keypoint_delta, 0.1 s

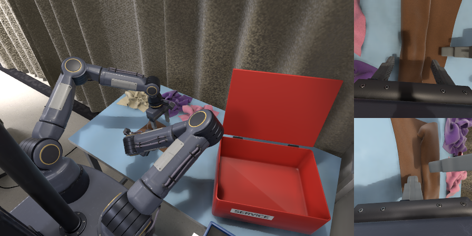R -102 843 665, 29 71 64, 45 -69 56, 0. L -75 814 744, 13 99 -10, -63 0 -78, 77. Base. Camera 868, 0 72 70, 100 0 0

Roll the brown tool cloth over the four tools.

R496506497504494506504493506 L502507498501501500501500500 B500500500
